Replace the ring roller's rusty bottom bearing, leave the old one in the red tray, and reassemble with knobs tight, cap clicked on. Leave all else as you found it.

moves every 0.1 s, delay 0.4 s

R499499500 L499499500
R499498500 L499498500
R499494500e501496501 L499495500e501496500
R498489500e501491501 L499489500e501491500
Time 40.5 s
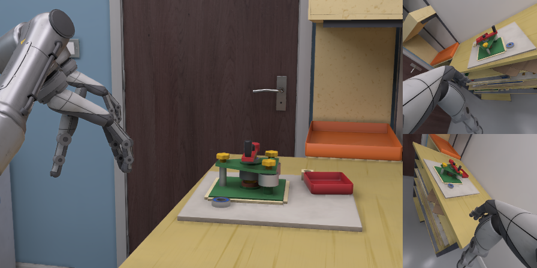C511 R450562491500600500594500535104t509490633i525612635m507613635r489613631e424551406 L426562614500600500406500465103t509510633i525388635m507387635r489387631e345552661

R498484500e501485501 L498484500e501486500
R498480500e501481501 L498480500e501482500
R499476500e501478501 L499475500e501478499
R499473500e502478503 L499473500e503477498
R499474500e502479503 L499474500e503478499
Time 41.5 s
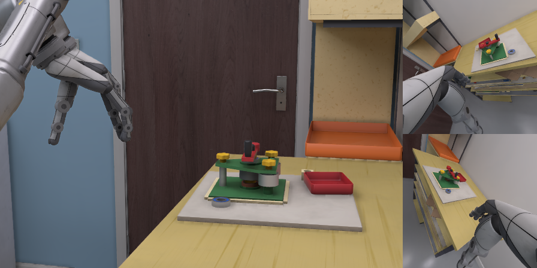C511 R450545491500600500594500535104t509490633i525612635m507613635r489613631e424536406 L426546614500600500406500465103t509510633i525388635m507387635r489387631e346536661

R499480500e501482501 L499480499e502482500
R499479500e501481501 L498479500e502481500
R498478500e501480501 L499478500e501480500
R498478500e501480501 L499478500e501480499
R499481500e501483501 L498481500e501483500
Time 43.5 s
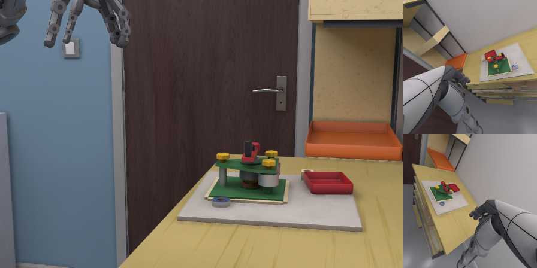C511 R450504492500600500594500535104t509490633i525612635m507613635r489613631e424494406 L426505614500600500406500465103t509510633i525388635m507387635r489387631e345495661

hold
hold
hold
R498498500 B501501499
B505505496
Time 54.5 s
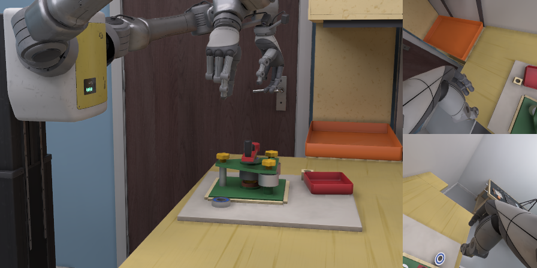C511 R514538561499600498460498408029t513519634i516581636m506547580r489544571e483458520 L544544665470584454454445430036t514476634i526423635m506424635r489456571e493492742

R502525518502536500500 L496515504494487502500i500500501m500499500
R501520514501529500500 L497508503496493501500t500501500i500499500
R500513510501520500500 L497503502498497500500
R499508506502512500500
R499503502502506499500
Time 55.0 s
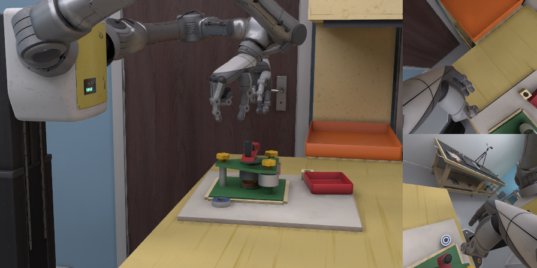C511 R516553574498600498408498461029t513520634i516582635m507547580r489544571e492468529 L542558669487572432487430430032t515474634i526424636m507425635r489457572e484498751

hold
R498500499
hold
hold
hold
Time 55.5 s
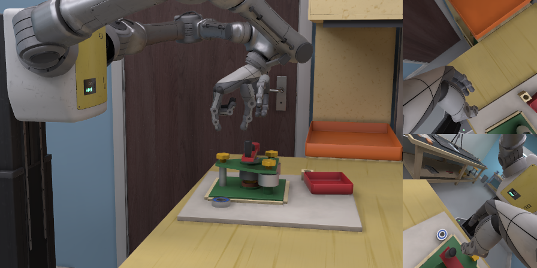C511 R516557577498600499402498482029t513520634i516582636m507547580r489544572e493472527 L541559670489570430489429431033t515474634i526424636m507425635r489457572e482498752

R498499499 L498498498
R497499498
hold
L498498499
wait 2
R499499499500505500500
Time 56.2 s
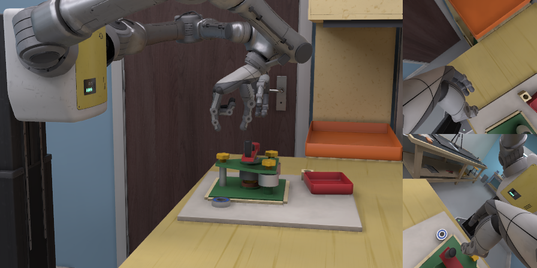C511 R516557577498600499402498482029t513520634i516582636m507547580r489544572e493472527 L541559670488570430488429431033t515474634i526424636m507425635r489457572e483498752

R500499499500511500500
R501500499500521500500
R502500499500531500500
R503500498501543500500e489504473
R504500498501551500500
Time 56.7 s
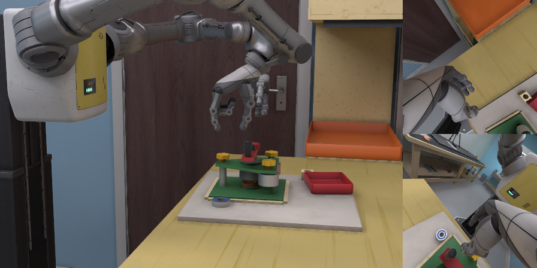C511 R516557577498600499401498486029t513520634i516582636m507547580r489544572e493472526 L541558670488570430488429431033t515474634i526424636m507425635r489457572e482498752

R504500499501555499500
R504500499501556499500
R504500499501556500500e470494464
R504500499501557500500e469489469
R504500499501557499500e469484475
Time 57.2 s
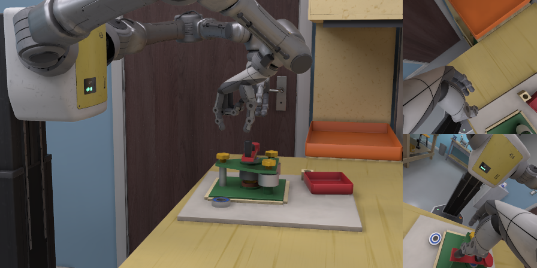C511 R518557577498600500415498553029t513520634i516582636m507547580r489544572e488473515 L541558670488570430488429431033t515474634i526424636m507425635r489457572e483498752

R504499499501557499500
R504499500501557499500
R504499501500554499500
R503499501500546498500
R503499500500536498500
